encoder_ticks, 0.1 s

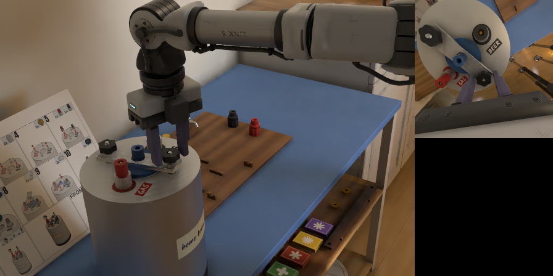R joints -97 111 90 104 70 85 -155, 597 330 298, 0 -1 -100, -52 -85 0, 41. Torso joints 632. Base. Camera 215 1001 776, 36 -78 -51, -92 -39 -5
947,3307,3071,3233,2840,3014,287,41,632,0,0,2048

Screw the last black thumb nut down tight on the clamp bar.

947,3307,3071,3232,2840,3014,287,1,632,0,0,2048
